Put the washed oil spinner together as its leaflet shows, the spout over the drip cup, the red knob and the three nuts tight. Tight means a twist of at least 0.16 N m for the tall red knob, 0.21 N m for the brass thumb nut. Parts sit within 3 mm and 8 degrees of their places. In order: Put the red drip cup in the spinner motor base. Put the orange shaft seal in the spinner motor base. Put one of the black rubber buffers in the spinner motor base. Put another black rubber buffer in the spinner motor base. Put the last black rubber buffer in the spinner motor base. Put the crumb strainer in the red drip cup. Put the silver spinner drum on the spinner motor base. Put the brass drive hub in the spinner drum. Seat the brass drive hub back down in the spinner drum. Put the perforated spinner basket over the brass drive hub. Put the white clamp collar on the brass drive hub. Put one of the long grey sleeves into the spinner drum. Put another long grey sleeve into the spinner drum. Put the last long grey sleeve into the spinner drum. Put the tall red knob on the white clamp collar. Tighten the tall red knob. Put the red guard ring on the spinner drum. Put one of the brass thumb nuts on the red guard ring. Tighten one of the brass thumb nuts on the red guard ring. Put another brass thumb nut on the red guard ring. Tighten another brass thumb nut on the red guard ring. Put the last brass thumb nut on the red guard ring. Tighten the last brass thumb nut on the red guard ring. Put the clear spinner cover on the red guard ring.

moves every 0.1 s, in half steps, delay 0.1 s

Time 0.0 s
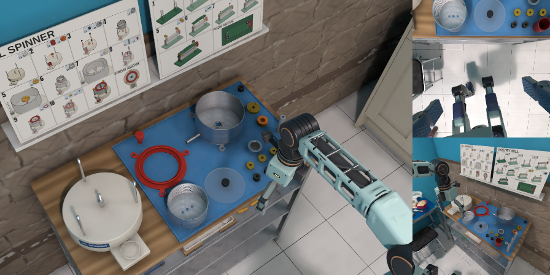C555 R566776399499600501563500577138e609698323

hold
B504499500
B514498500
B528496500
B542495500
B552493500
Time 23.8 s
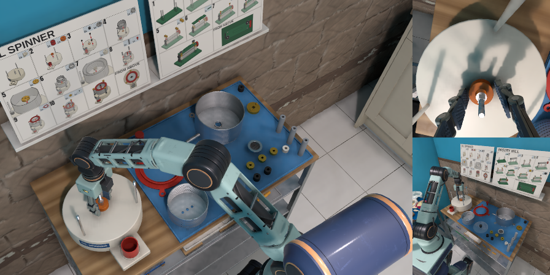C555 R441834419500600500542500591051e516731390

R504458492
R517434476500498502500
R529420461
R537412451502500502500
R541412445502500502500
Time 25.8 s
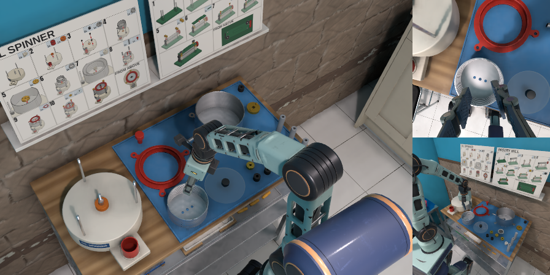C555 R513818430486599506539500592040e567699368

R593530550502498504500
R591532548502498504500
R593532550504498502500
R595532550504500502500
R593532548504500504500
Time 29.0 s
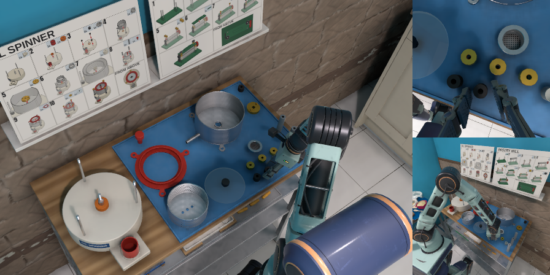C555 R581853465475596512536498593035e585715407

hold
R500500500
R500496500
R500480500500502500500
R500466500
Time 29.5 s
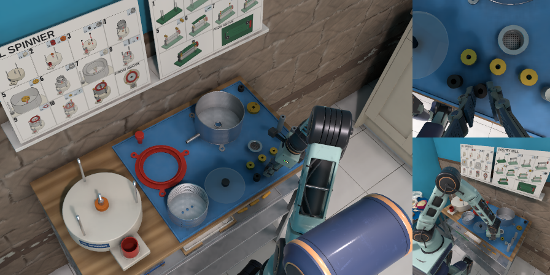C555 R581853465475596512536498593022e585715407

R498464498498502500500
R490468498498504500500
R468466495500506500500
R442458491500506500500
R416458486500506500500
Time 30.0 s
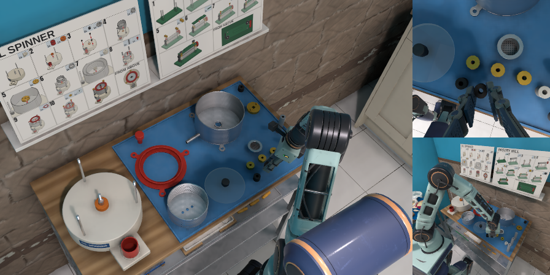C555 R578844464475596512539499592022e581710400

R402462484500506500500
R396466482500506500500
R394466481500504502500
R394466481498504502500
R396468482498506502500
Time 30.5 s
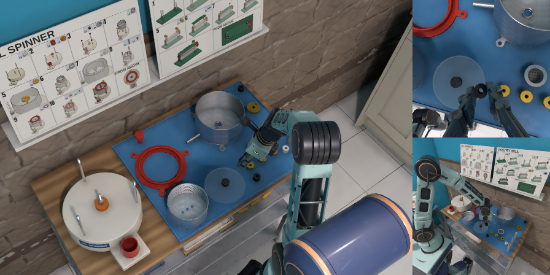C555 R555834461476596514544498590022e571704388

R396468482500506502500
R394468481500504500500
R394466483500504500500
R394468481500506502500
R394466481500506502500
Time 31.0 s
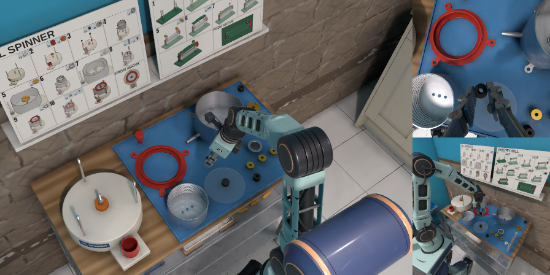C555 R524824456476596514548499588022e564702381

R396468482500506502500
R396468482500506502500
R394468481500504502500
R396468482500504500500
R394468483500506500500
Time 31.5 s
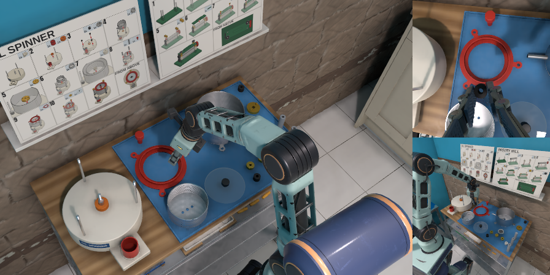C555 R495815451476596515553499585022e556703379

R396468484500506502500
R394466481500504502500
R396468482500504502500
R396468482500506502500
R398468484502506502500
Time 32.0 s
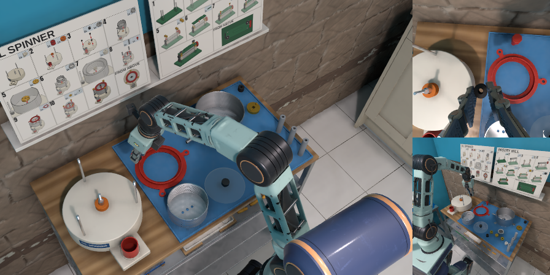C555 R466806446477596516557500582022e543708380

R394468481502504502500
R394468481500504502500
R396470484500506500500
R406472484
R420476486502504502500
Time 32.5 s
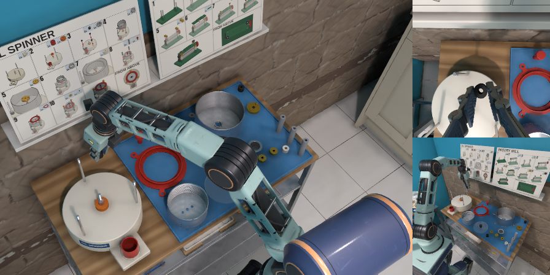C555 R438797442479596517561500579022e526718383

R448482493
R472492497
R488496500
hold
hold
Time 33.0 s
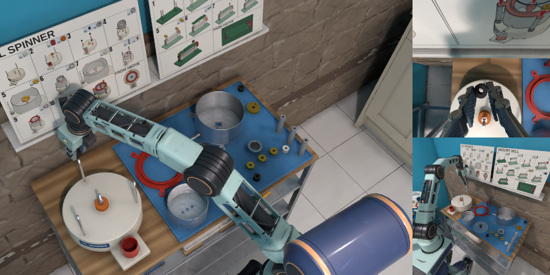C555 R425793440478596518563500578022e517727384

hold
R502518500
R502534498498500500500
R500532500
R500520500
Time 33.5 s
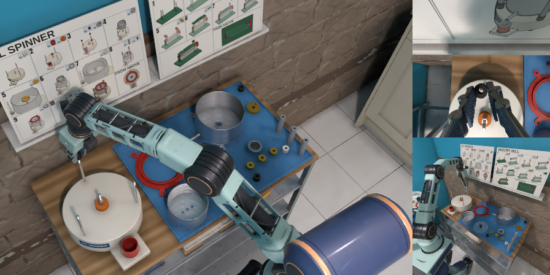C555 R426798440478596517563500578022e517726384

R500516500
R500520498
R500532500
R500544500
R500554500
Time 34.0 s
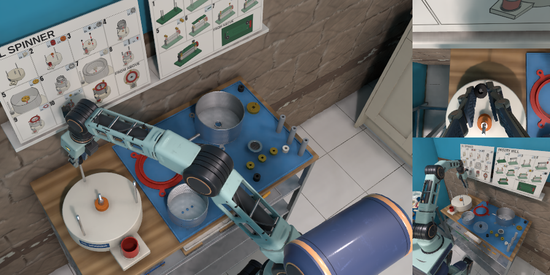C555 R426804440478596517563500578023e516727384

R500558500
R502556500
R500556500
R500558500
R500558500
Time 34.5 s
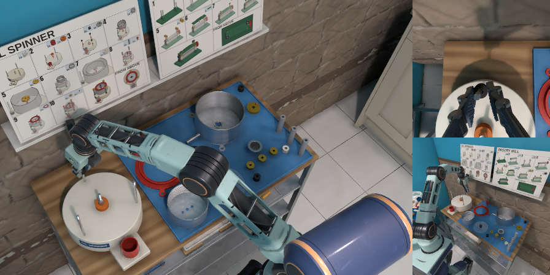C555 R426820440478596517563500578023e514730385

R500556500
R500550500
R500538500
R502524498
R500512500
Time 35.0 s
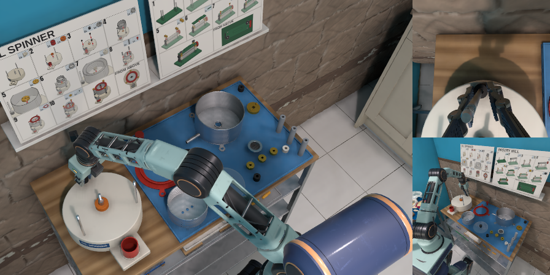C555 R425833440478596517563500578023e511734386

R500504500
hold
hold
R500502500500500500510
hold
hold
